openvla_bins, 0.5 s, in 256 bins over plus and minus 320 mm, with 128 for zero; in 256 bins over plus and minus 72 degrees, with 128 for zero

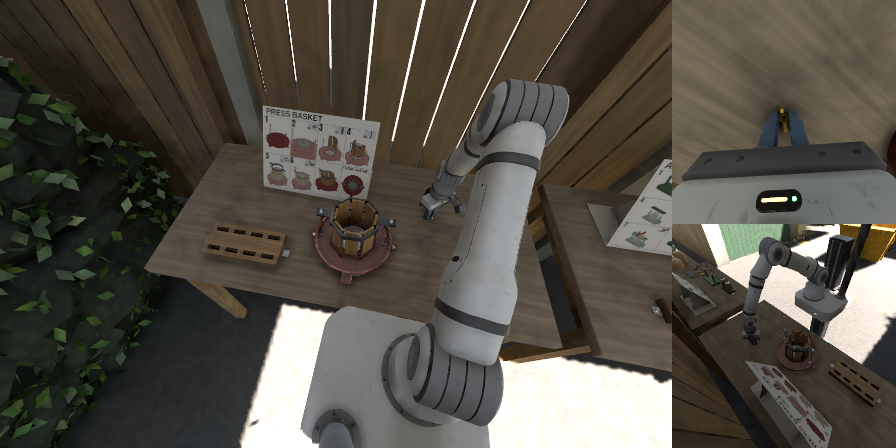R 345 -32 947, 0 55 84, -85 43 -28, 15. Base. Camera 784, 0 -55 -83

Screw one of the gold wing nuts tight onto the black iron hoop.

122 116 108 128 125 123 18 128 128 128
